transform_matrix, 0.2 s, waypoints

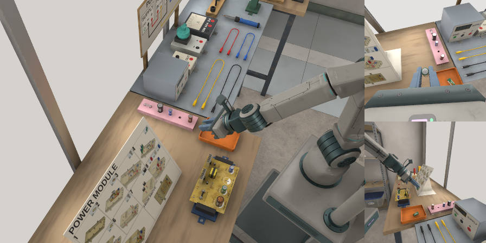R 463 250 167, 68 11 -73, 16 -99 0, 17. Camera 115 844 1140, 35 -46 -82, -76 -65 5
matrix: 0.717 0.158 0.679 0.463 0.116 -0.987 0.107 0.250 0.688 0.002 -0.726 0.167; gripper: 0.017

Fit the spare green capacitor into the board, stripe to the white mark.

matrix: 0.726 0.124 0.676 0.413 0.091 -0.992 0.084 0.268 0.681 0.001 -0.732 0.163; gripper: 0.000
